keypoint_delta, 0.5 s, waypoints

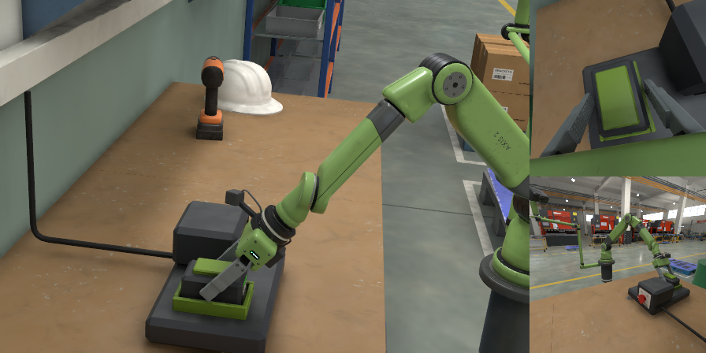R -38 651 1137, -64 76 9, 14 0 99, 84. Camera 744, 3 37 93, 100 -7 0

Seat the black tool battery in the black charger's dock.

R503491500498500484503500516
